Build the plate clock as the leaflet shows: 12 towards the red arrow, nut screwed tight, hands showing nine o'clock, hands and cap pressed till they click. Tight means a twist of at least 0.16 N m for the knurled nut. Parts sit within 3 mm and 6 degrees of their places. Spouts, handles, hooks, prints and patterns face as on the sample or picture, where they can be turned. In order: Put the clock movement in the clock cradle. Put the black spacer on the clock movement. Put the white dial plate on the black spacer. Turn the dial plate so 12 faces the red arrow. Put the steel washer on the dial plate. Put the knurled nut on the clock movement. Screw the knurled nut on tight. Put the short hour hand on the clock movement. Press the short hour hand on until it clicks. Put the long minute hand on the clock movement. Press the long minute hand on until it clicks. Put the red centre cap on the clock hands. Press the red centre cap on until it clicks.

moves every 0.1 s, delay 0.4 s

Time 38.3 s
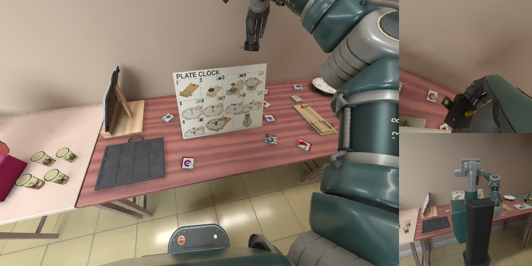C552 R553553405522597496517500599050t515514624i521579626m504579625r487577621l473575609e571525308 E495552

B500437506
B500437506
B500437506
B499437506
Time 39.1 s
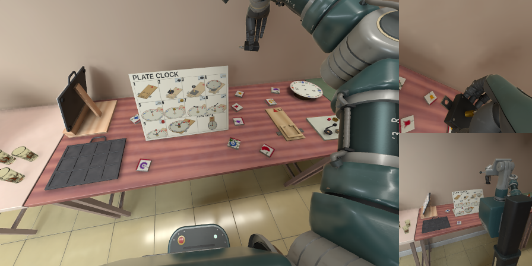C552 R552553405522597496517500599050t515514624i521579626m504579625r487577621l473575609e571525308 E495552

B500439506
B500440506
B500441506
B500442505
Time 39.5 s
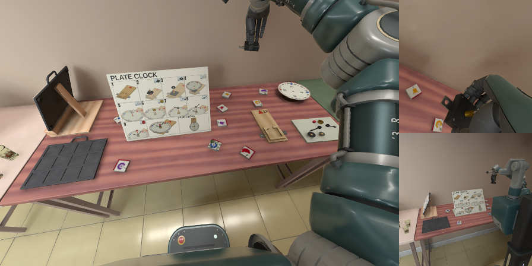C552 R552552405522597496517500599050t515514624i521579626m504579625r487577621l473575609e571524308 E495552

B499443505
B499444505
Rt500529493i500483497r501495499 B499446505
B500447505
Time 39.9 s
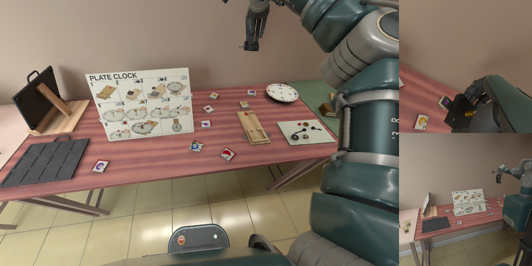C552 R552552405522597496517500599050t515514624i521579626m504579625r487577621l473575609e571524308 E495552

B500448505
B500450505
B500452504
B500454504
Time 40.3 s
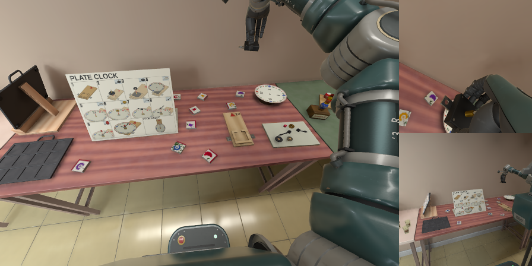C552 R552552405522598496517500599050t515514624i521579626m504579625r488577621l473575609e571524308 E495552

B500455504
B500457504
B500459504
B500461503
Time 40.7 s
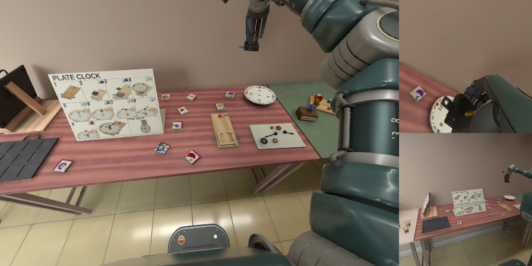C552 R552552405522597496517500599050t515514624i521579626m504579625r488577621l473575609e570524308 E495552

B500463503
B500465503
B500468503
B499470503
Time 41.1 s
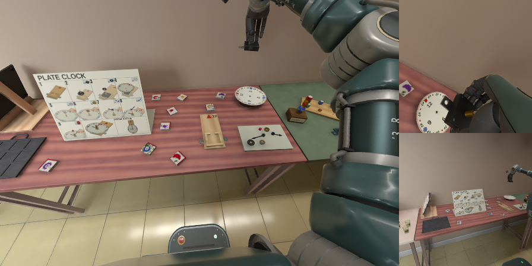C552 R552552405522597496517500599050t515514624i521579626m504579625r488577621l473575609e570524308 E495552

B499473503
B500475503
B500477502
B500480501
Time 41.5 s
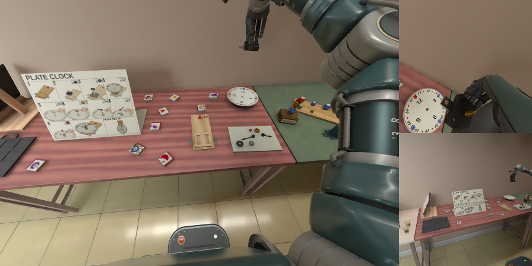C552 R552553405522597496517500599050t515514624i521579626m504579625r488577621l473575609e570524308 E495552

B500482501
B500485501
B500487502
B500490501
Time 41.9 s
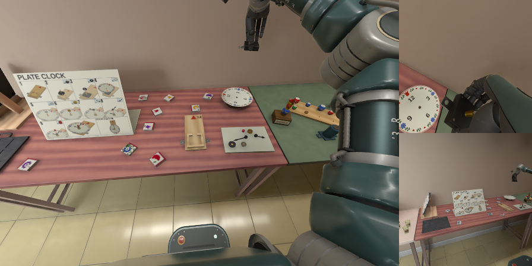C552 R552553405522597496517500599050t515514624i521579626m504579625r488577621l473575609e570524308 E495552

B500493501
B500496500
hold
hold
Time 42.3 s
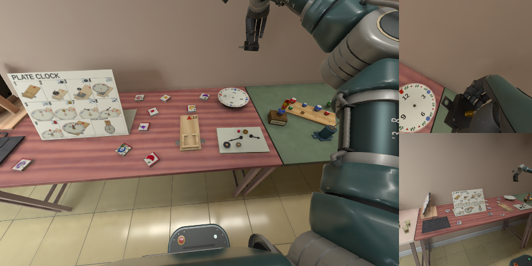C552 R552552405522597496517500599050t515514624i521579626m504579625r488577621l473575609e570524308 E495552

hold
R491506490501504500500
R482514481502509501500
R471523472506514502500
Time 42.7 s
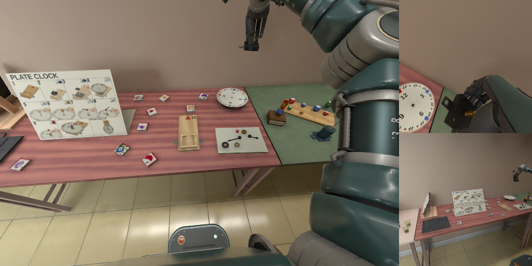C552 R552552405522597496517500599050t515514624i521579626m504579625r488577621l473575609e571524308 E495552

R466526466510518503500
R463530462514519504500
R463530462517519506500
R463531462519518508500
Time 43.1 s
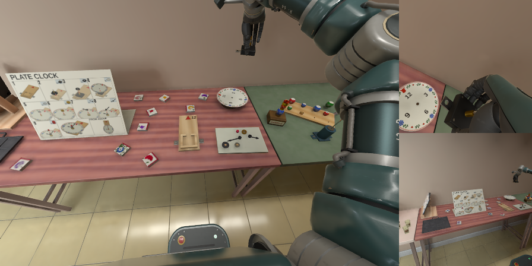C552 R546558399520598498527497596050t515514624i521579626m504579625r488577621l473575609e574525307 E495552

R463530463518518509500
R463530463515518511500
R462531463511518512500
R462531464504517513500
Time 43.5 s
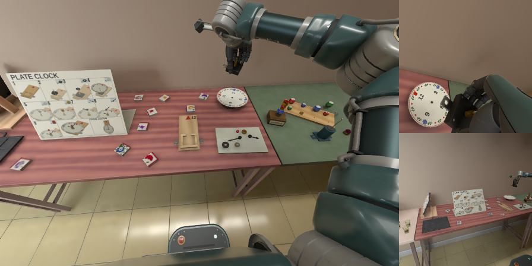C552 R532570386515598516551479583050t515514624i521579626m504579625r488577621l473575609e578527306 E495552

R462531465497517512500e469505514
R462530466490518510500e459492512
R462529466484518507500e453484509
R462529468480518504500e449487508
